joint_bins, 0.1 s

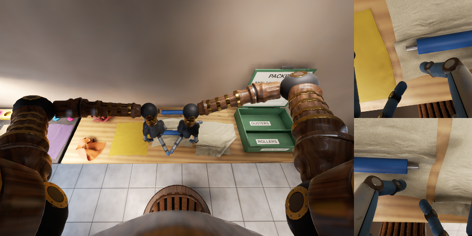R joints 32 81 -122 116 -115 66 46, 500 -67 58, 0 0 -100, -69 -72 0, 45, tips 0 -32 179, 146 0 157, 0 32 179, -146 0 157. L joints 45 74 -119 119 -119 74 26, 502 136 58, 0 0 -100, 57 -82 0, 45, tips 0 32 179, 146 0 158, 0 -32 178, -145 0 158. Torso joints 460. Base. Head 0 56. Camera 109 1 872, 55 0 -83, 0 -100 0

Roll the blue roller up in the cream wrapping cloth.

130 126 128 131 125 130 140 59 128 128 128 128 128 128 128 128 128 128 128 128 131 127 127 131 126 129 135 59 128 128 128 128 128 128 128 128 128 128 128 128 128 128 128 128 128 128
